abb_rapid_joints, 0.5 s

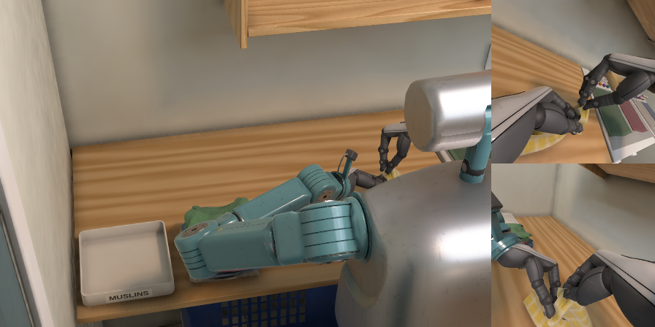R joints 66 34 -58 122 59 -78 60, 421 -24 182, -22 32 -92, 90 42 -7, 0, tips 14 39 124, 21 47 125, 5 48 126. L joints 47 43 -65 126 45 -40 111, 387 -21 145, -22 -92 -31, -90 7 42, 0, tips 16 -43 125, 22 -54 127, 4 -44 124. Torso joints 330. Base. Camera -742 553 1234, 75 -16 -64, -20 -98 1
T_ROB_R: MoveAbsJ [65.7,33.9,-58.3,122.3,59.3,-78.1,59.6], vmax, fine, tool0;
T_ROB_R: g_MoveTo 0.0;
T_ROB_R: Set_thumb [13.7,38.6,124.5];
T_ROB_R: Set_index [21.2,47.1,124.6];
T_ROB_R: Set_middle [5.3,48.2,125.6];
T_ROB_L: MoveAbsJ [46.8,43.5,-65.2,126.4,45.4,-40.3,111.1], vmax, fine, tool0;
T_ROB_L: g_MoveTo 0.0;
T_ROB_L: Set_thumb [15.5,-42.8,125.4];
T_ROB_L: Set_index [21.7,-54.4,126.8];
T_ROB_L: Set_middle [4.3,-43.7,123.8];
Set_torso [330.3];
Set_base [0.0,0.0,0.0];

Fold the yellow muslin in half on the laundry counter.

T_ROB_R: MoveAbsJ [65.7,33.9,-58.2,122.2,59.4,-78.1,59.5], vmax, fine, tool0;
T_ROB_R: Set_thumb [19.7,73.0,107.2];
T_ROB_R: Set_index [17.9,25.9,112.8];
T_ROB_R: Set_middle [4.9,36.4,118.7];
T_ROB_L: MoveAbsJ [46.7,43.5,-65.2,126.4,45.3,-40.3,111.1], vmax, fine, tool0;
T_ROB_L: Set_thumb [19.4,-80.7,106.0];
T_ROB_L: Set_index [18.6,-26.5,113.3];
T_ROB_L: Set_middle [5.2,-35.1,118.2];
